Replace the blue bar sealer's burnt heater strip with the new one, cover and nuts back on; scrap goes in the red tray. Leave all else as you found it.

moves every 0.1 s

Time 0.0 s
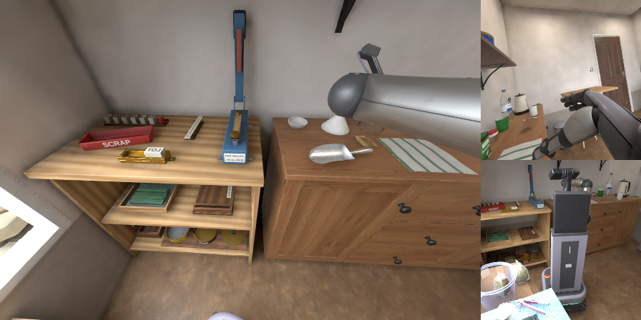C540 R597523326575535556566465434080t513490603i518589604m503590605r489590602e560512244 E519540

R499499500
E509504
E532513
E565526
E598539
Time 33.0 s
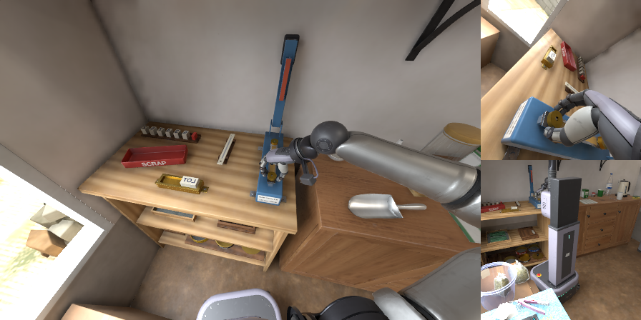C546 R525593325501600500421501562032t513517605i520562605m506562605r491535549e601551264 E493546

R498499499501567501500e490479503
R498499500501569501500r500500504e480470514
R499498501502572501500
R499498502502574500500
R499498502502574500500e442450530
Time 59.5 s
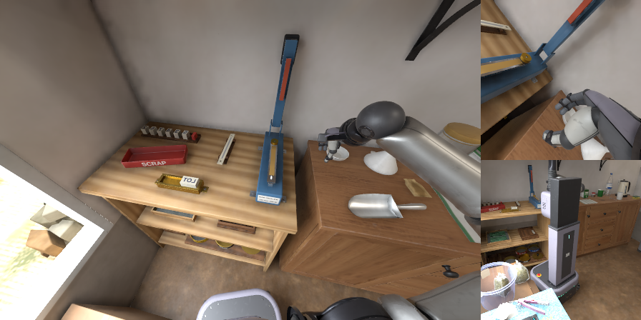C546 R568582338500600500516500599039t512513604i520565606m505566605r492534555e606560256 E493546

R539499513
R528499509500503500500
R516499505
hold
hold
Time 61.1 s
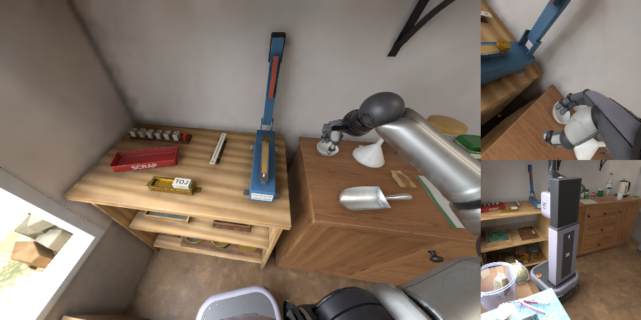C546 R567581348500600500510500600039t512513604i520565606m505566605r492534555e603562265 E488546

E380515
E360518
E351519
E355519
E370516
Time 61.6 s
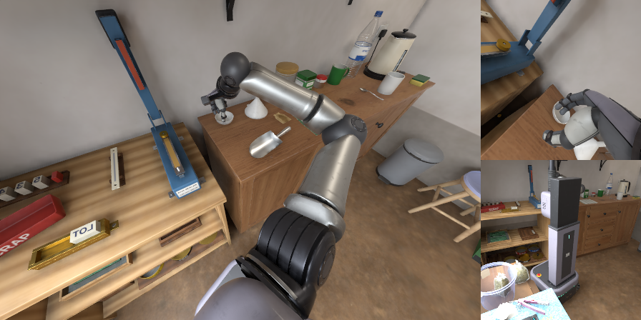C551 R473579364500600500443500582039t512513604i520565606m505566605r492534555e554560324 E447552

E397513
E432509
hold
hold
hold
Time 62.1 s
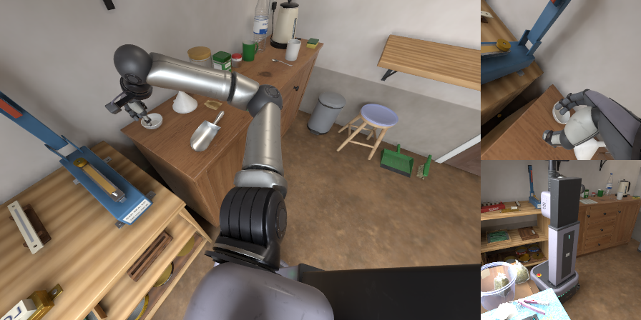C554 R425578345500600500417500555039t512513604i520565606m505566605r492534555e516559338 E426554

hold
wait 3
Rt505502501i500505500m500501500
Rt526515498i501516499m500510501r500499507
Rt543534488i502538490m500530501r498509531
Rt541551473i502543483m499548492r495546545
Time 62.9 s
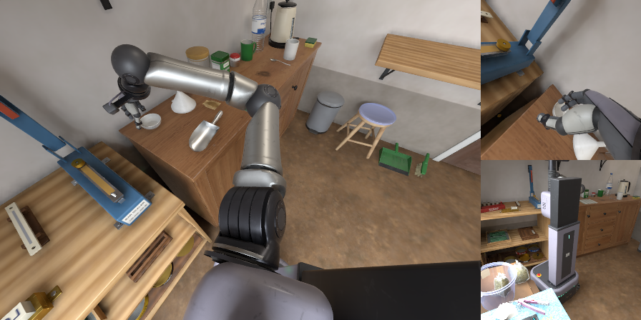C554 R425578345500600500417500555043t545531601i521590602m505584607r491534574e516559338 E426554

Rt517558462i501535481m498548484r494583523
Rt493548466i501522483r495577501
Rt486528480r499547484
Ri500506494m500508492
Rt494503500m500506494r500507493
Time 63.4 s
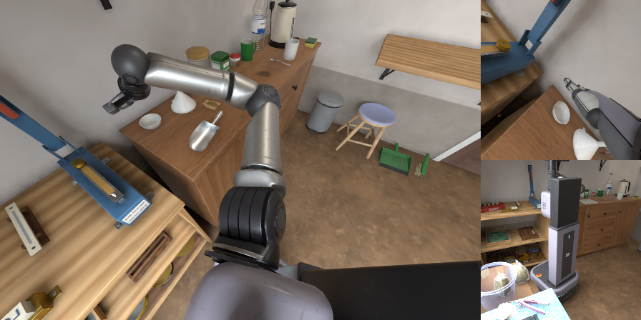C554 R425578345500600500417500555024t549586563i522620582m504626589r486618586e516559338 E426554

Rt497500501i500499501m500503497
Rt498495506i501492508m500477515r500493506
Rt495489511i502484514m500428514r503450518
Rt489484514i502481515m501409480r506416496
Rt482486510i501480513m501431454r506423461
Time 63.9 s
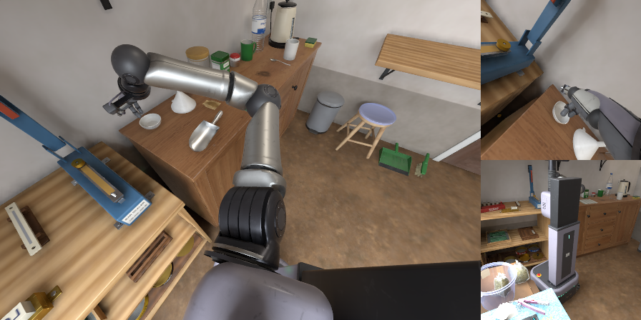C554 R425578345500600500417500555000t539575576i524604596m504546591r488555596e516559338 E426554

Rt486489505m501470455r505457449
Rt491496501i500491504m500495479
Rt498497500m500500494
Rt500497502m500501495r500500496
Rt500497502 B499500502
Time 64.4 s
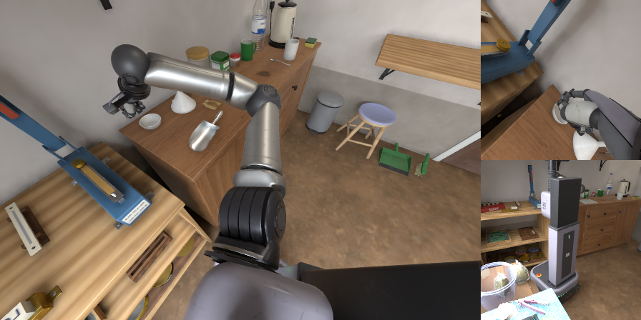C554 R425578345500600500417500555000t528567579i524592602m505534555r492531550e516559338 E426554

Rt500498501 B497500508
B494499516
B491499525
B488499533
B486499540
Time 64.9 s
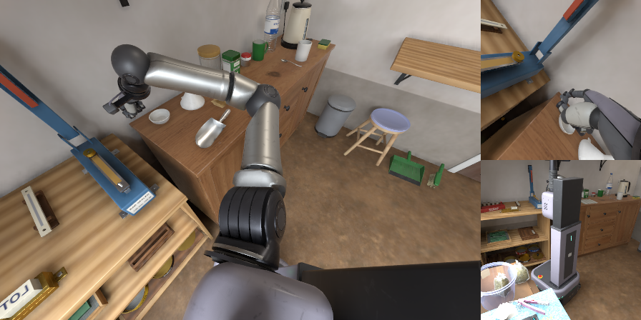C554 R425578345500600500417500555000t528566579i524592602m505534554r492531549e517559338 E426554

B483498547
B481497554
B478497561
B476497566
B475496571
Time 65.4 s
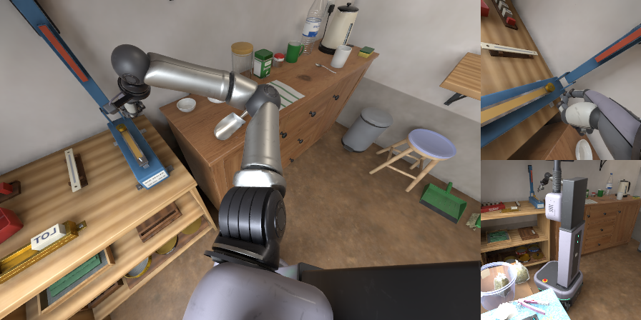C554 R425578345500600500417500555000t528566579i524592602m505534554r492531549e517559339 E426554

B474496575
B472496579
B471496582
R500499498 B470495583
B470495584
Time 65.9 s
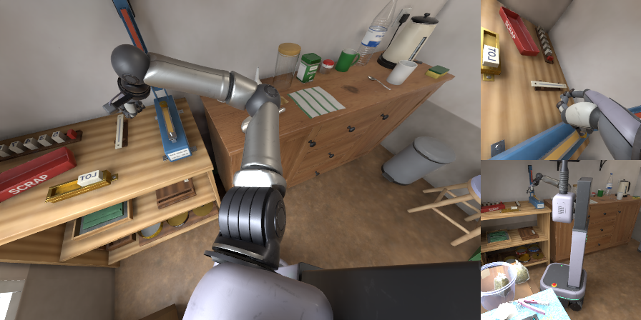C554 R425578345500600500417500555000t528566579i524592602m505534554r492531549e517559339 E426554

B470495585
B471495584
B471496582
B472496580
B472496578
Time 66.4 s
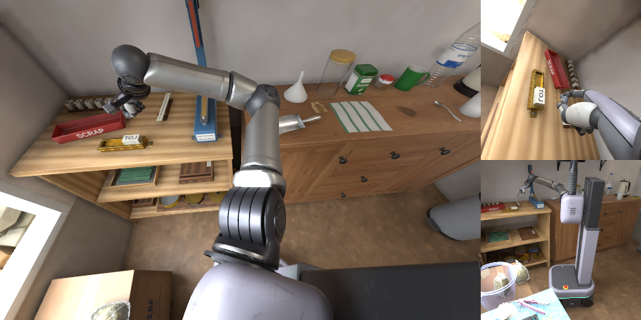C554 R425578345500600500417500555000t528566579i524592602m505534554r492531549e517559339 E426554

B474496574
B476497569
B478497563
B479497557
B481497551
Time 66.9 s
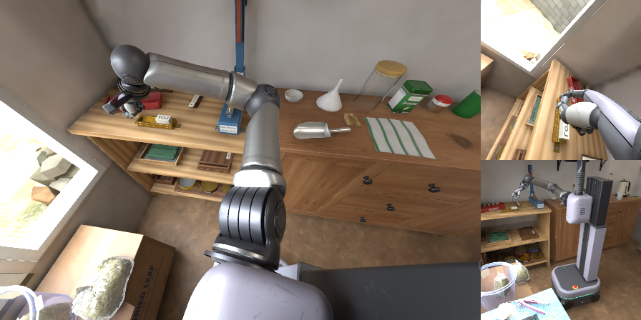C554 R425578345500600500417500555000t528566579i524592602m505534554r492531549e517559339 E426554

B484498545
B487499537
B490499529
B493499521
B496500513
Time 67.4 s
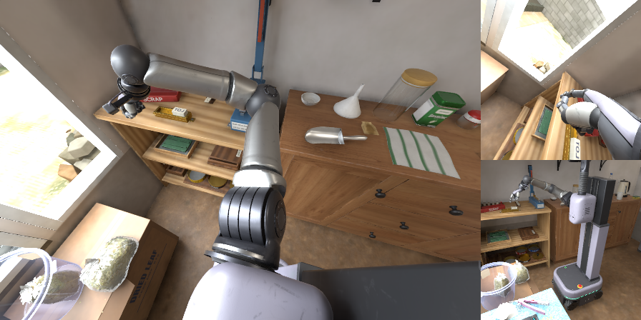C554 R425578345500600500417500555000t528566579i524592602m505534554r492531549e516559338 E426554

hold
hold
hold
hold
E505500
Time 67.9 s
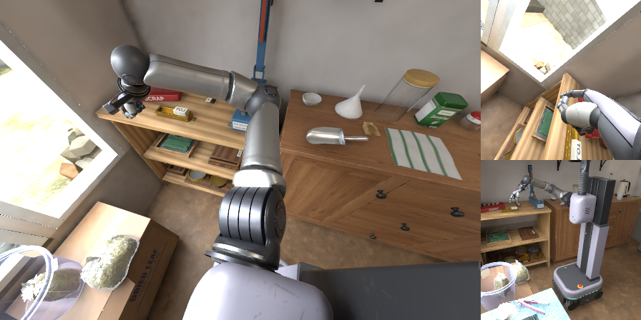C554 R425578345500600500417500555000t528566579i524592602m505534554r492531549e516559338 E426554

E518500
E539500
E564501
E588502
E611502
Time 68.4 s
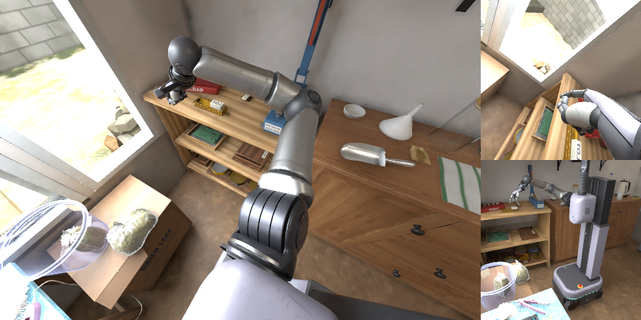C555 R460578362500600500435500576000t528566579i524592602m505534554r492531549e545559330 E442555

E631502
E649503
E664503
E675503
E682503
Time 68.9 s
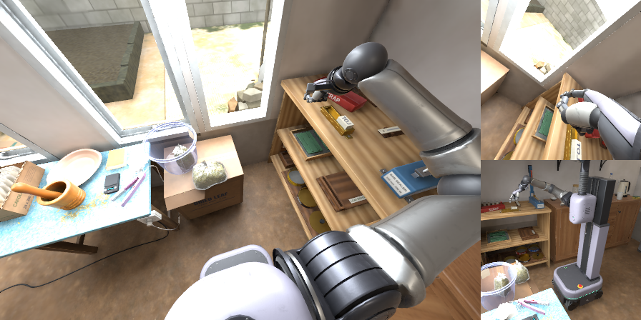C555 R570578349500600500513500599000t528566579i524592602m505534554r492531549e604559265 E490556

E686503
E685504
E680504
E671503
E659503
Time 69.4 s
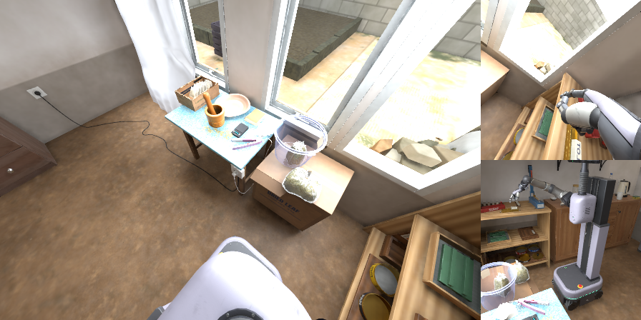C556 R638578241500600500589500546000t528566579i524592602m505534554r492531549e588559165 E545557

E643502
E624502
E602502
E579502
E553501
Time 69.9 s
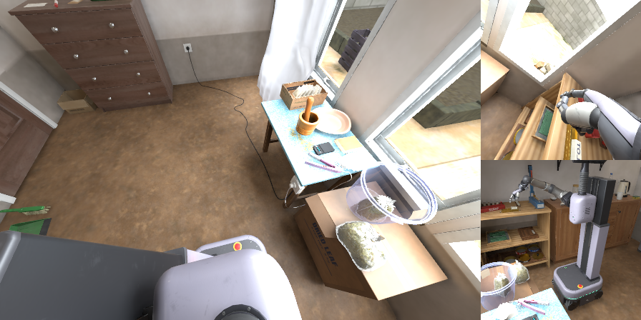C557 R620578162500600500599500488000t528566579i524592602m505534554r492531549e536558128 E579557

hold
hold
hold
hold
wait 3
B500501500
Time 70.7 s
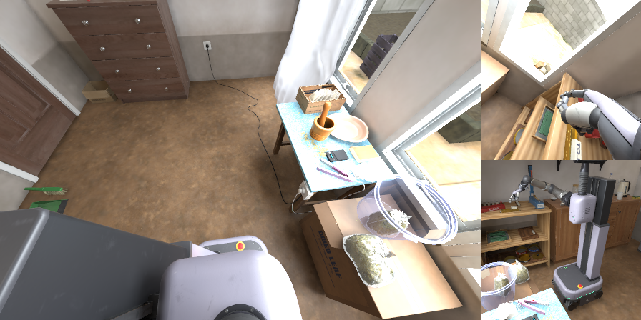C557 R615578154500600500598500481000t528566579i524592602m505534554r492531549e529558126 E583557

B500506500
B500515500
B500525500
B500533500
B501541500
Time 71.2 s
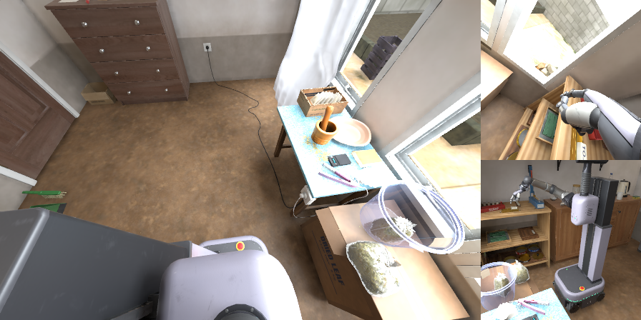C557 R615578155500600500598500481000t528566579i524592602m505534554r492531549e529558126 E583557

B501548500
B501554500
B500559500
B501564500
B501568500
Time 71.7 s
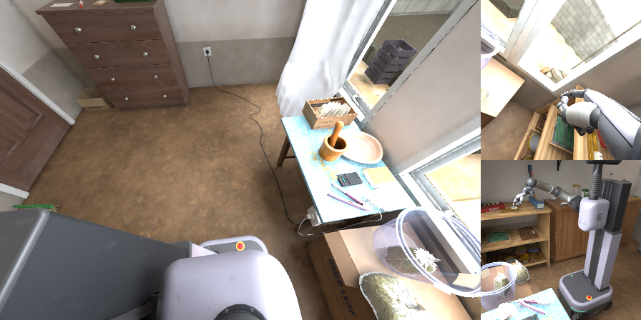C557 R615578155500600500598500481000t528566579i524592602m505534554r492531549e529558126 E583557

B501570500
B501572500
B501572500
B501571499
B501568499
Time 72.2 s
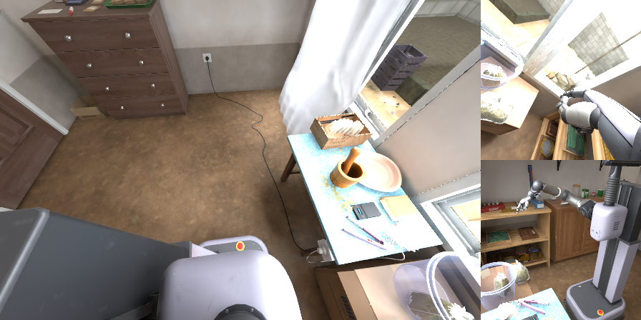C557 R615578154500600500598500481000t528566579i524592602m505534554r492531549e529558125 E583557

B501565500
B500560500
B500555500
B501549500
B501542500
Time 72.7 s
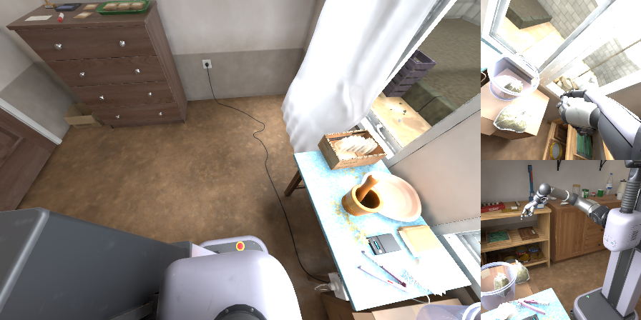C557 R615577154500600500598500481000t528566579i524592602m505534554r492531549e529558125 E583557

B500535500
B500526500
B500517500
B500508500
hold
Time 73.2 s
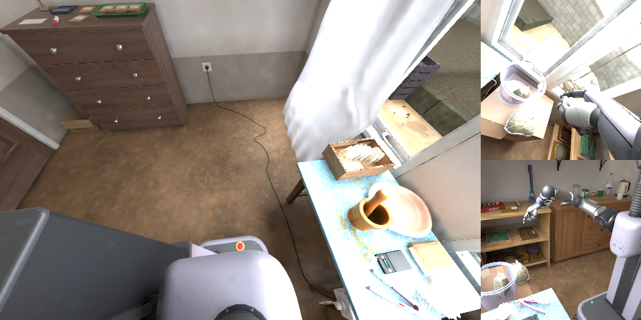C557 R615577154500600500598500481000t528566579i524592602m505534554r492531549e529558125 E583557

hold
hold
hold
hold
R500501501
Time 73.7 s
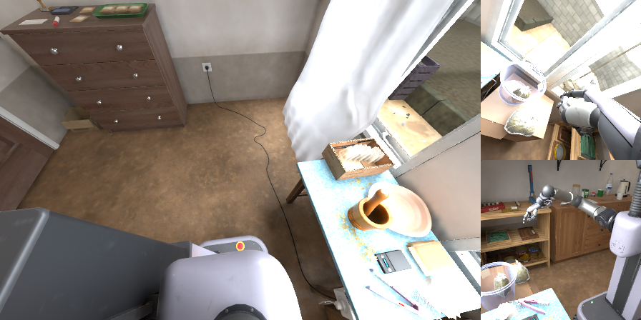C557 R615578154500600500598500481000t528566579i524592602m505534554r492531549e529558126 E583557

R501506500501501502500
R501515499501502504500
R502526498502503508500
R501539497503504511500
R500552495504506515500
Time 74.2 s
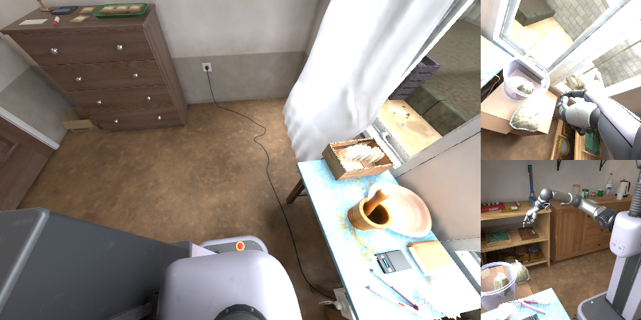C557 R615585154493600502597508478000t528566579i524592602m505534554r492531549e530558126 E583557

R497564493505508518500
R492576489505511521500
R484586485504514523500
R475595479503517525500
R463601473501519527500
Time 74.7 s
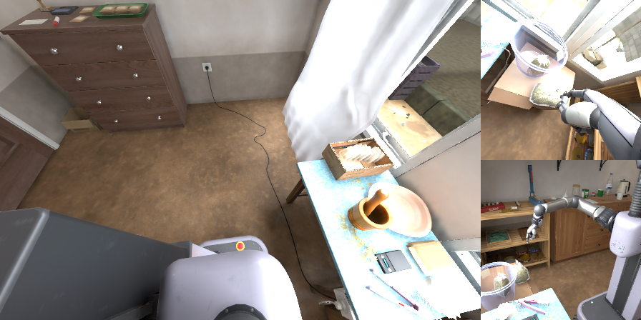C557 R610616149465593512586537465000t528566579i524592602m505534554r492531549e534559127 E583557

R450606466499522529500
R435606458496524530500
R420603449492526530500e516513506
R405595440487527529500e517514507
R392583432481527529500e517518507
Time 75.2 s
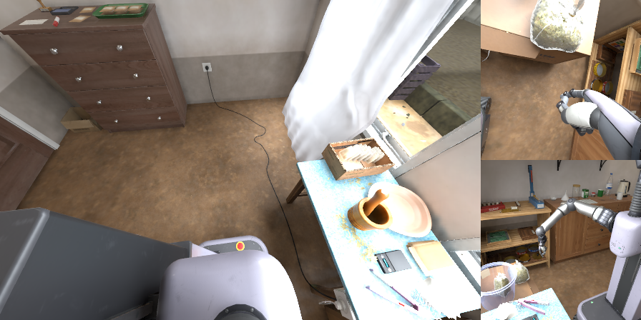C557 R583658132436573525548563439000t528566579i524592602m505534554r492531549e541563130 E583557

R380568425477527527500e515521507
R371551420472526526500e514526508
R365532418468524523500e512527508
R365512415464521520500e511531509
R370490412461517517500e508533509
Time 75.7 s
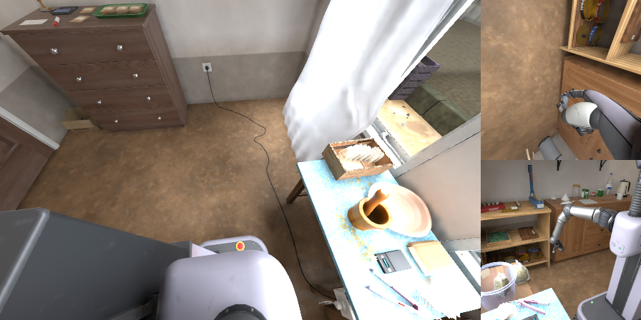C557 R530679100422557527499542409000t528566579i524592602m505534554r492531549e546573133 E583557

R382469407458511513500e506535510
R400450404456504511500e502537510
R422435403456496508500e499538510
R448426406459488506500e495539509
R474424411463481503500e492539510
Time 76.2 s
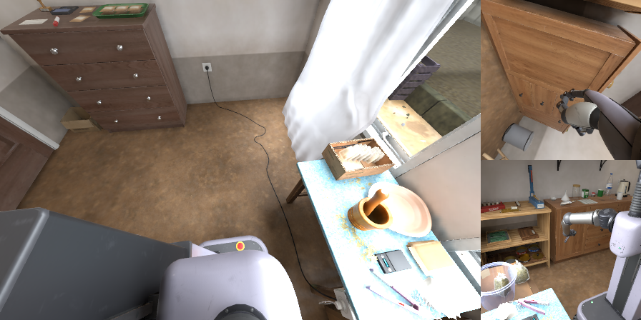C557 R490660061415553499490483402000t528566579i524592602m505534554r492531549e547588136 E583557

R499428419469476502500e488540510
R522438428476472501500e484540510
R540454440483469500500
R552472453490467500500
R558491467496468500500
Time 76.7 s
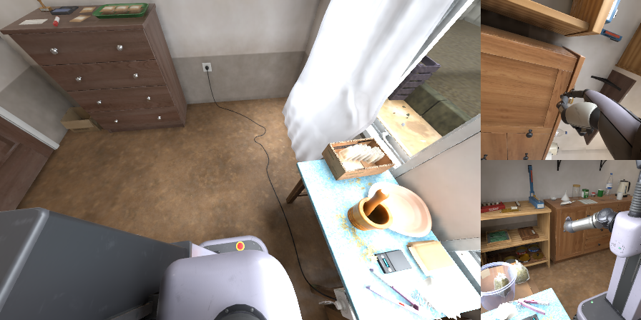C557 R498636030425545452525452416000t528566579i524592602m505534554r492531549e541602140 E583557

R559509479503469500500
R555526491508472501500
R547539501512475501500
R537549510515479502500
R527554516517483503500
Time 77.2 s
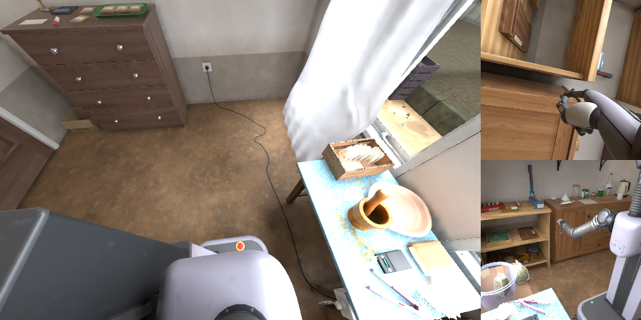C557 R520646025447550432556460427000t528566579i524592602m505534554r492531549e530614144 E583557

R517555520517486503500
R508552521516489504500
R502548522515492504500
R497541521514495503500
R495534518511496503500
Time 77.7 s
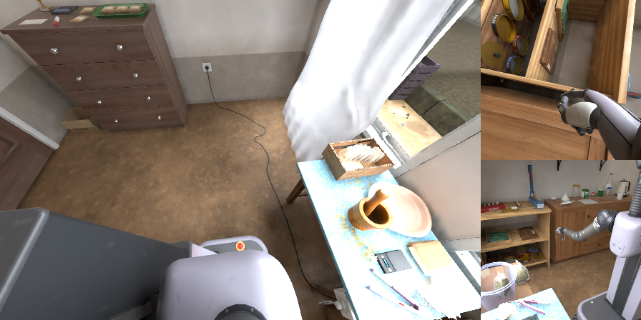C557 R524667033454563437568480430000t528566579i524592602m505534554r492531549e521619146 E583557

R495525514509498502500
R496516510
R498507506503499501500
hold
hold
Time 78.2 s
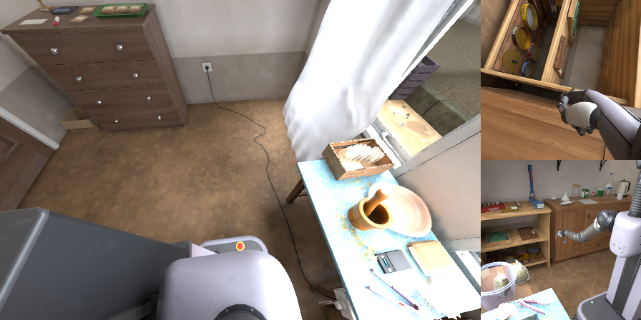C557 R523675037454567441570487430000t528566579i524592602m505534554r492531549e518620147 E583557

hold
hold
hold
hold
R501498500
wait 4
E493499
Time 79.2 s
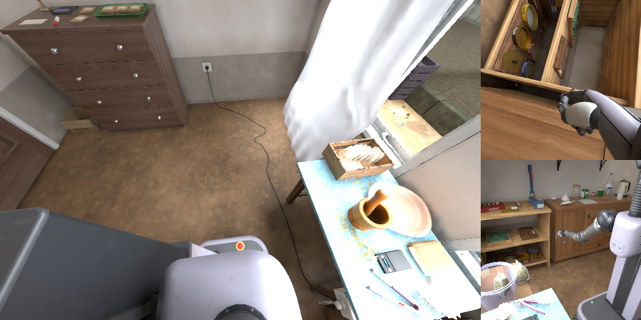C557 R523674036454567441571487430000t528566579i524592602m505534554r492531549e518620147 E583557

E477497
E456495
E432492
E410488
E388485
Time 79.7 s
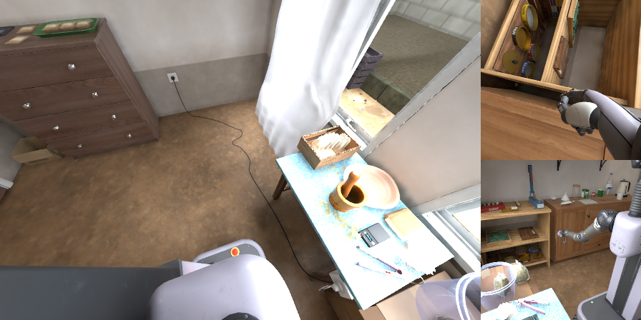C555 R570675047470567432585487450000t528566579i524592602m505534554r492531549e539621153 E569556

E369483
E351481
E337479
E326478
E318477
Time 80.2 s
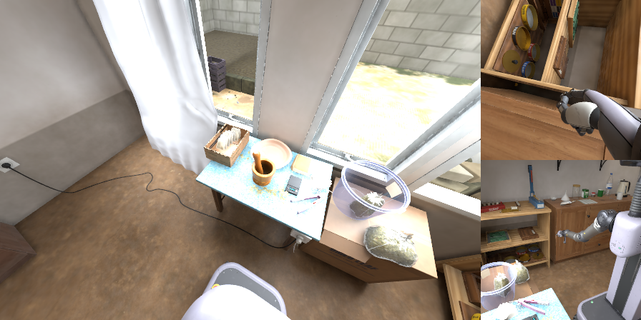C549 R680677149527567431596487525000t528566579i524592602m505534554r492531549e582623201 E524550

E314476
E313476
E316476
E322477
E332478
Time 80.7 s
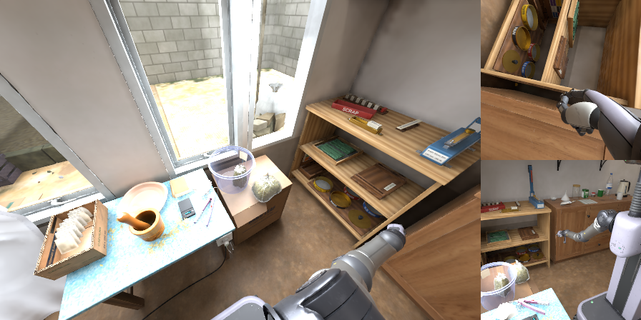C542 R666680332573567485532487594000t528566579i524592602m505534554r492531549e569626280 E467542

E345480
E361482
E379484
E400487
E423490
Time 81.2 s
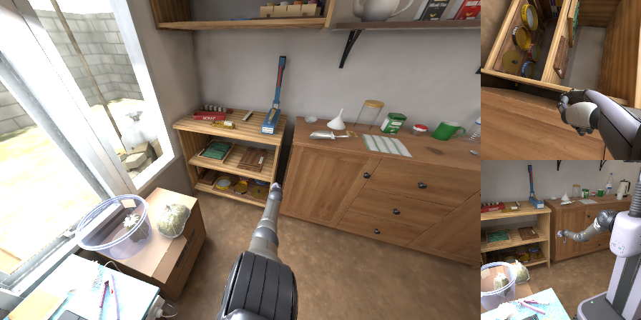C537 R552682415564567538460487591000t528566579i524592602m505534554r492531549e516628310 E425537

E447493
hold
hold
hold
hold
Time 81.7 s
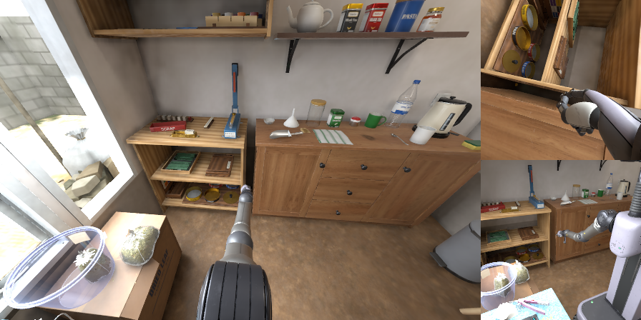C535 R517683421556567549444487582000t528566579i524592602m505534554r492531549e500628311 E414535

hold
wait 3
R500501499e502501501
R500504499e502504501
R500509499e502509501
R499513499e501513501
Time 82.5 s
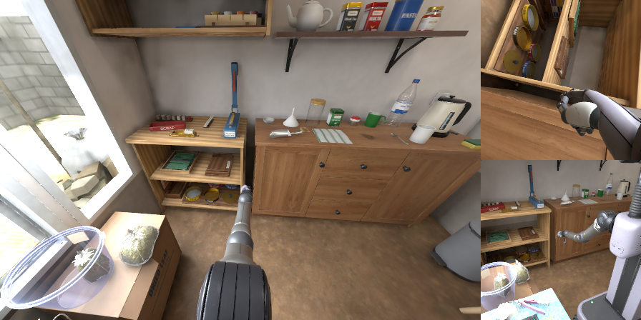C535 R517683421556567549444487582000t528566579i524592602m505534554r492531549e500628312 E414535

R499517499e500518501
R500521499e500522501
R500525499e500524501
R500529499e500524503
R500531500e500523505
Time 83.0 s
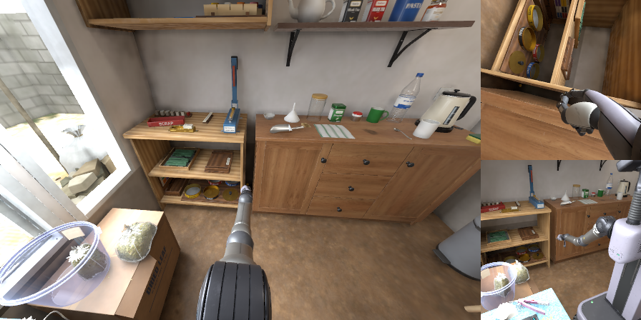C535 R517684420556567549444487582000t528566579i524592602m505534554r492531549e500627312 E414535

R499530500e500525504
R499528500e500526502
R499528499e500527502
R500527499e500526501
R500526499e500527501
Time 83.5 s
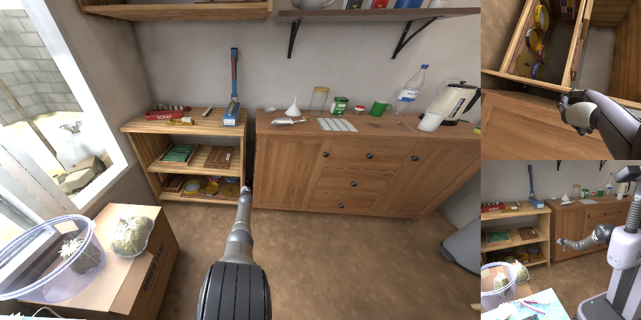C535 R517685421556567549444487582000t528566579i524592602m505534554r492531549e500626313 E414535

R500525499e500527501
R500525499e500527500
R500526499e500526501
R500525500e500526501
R499527500e500526502
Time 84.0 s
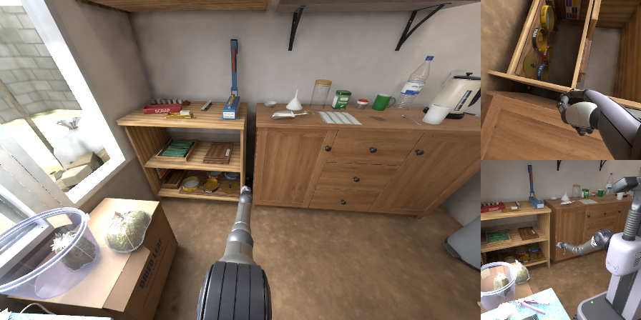C535 R517685421556567549444487582000t528566579i524592602m505534554r492531549e500626313 E414535

R499526500e500528501
R499528499e500528501
R500527499e501528500
R500526499e501528500
R500526499e500528500
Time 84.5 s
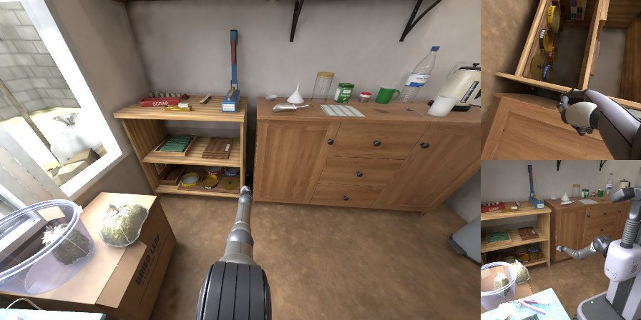C535 R517685421556567549444487582000t528566579i524592602m505534554r492531549e500626313 E414535

R500527499e500527501
R500527499e500526501
R500526500e500526501
R500525500e500527500
R500527500e500527501
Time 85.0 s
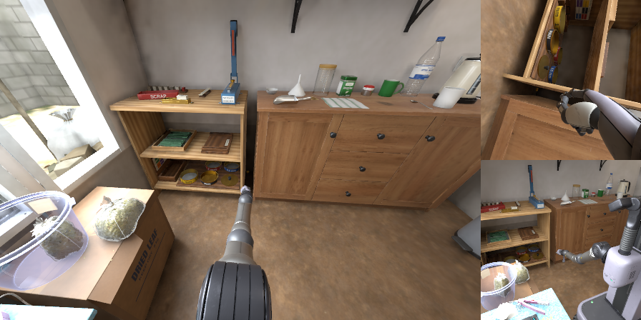C535 R517685421556567549444487582000t528566579i524592602m505534554r492531549e500626313 E414535

R499526499e500528500
R499526499e500527500
R500526499e500526501
R500526499e500526501
R500524500e500527500
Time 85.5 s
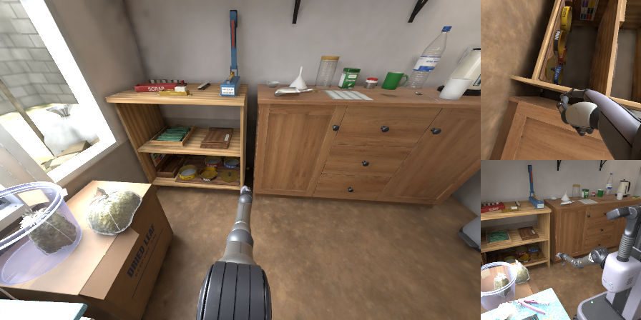C535 R517685421556567549444487582000t528566579i524592602m505534554r492531549e500626313 E414535

R500526500e500527501
R500527500e500528500
R500528499e500528501
R500527499e500528500
R500526499e500527500
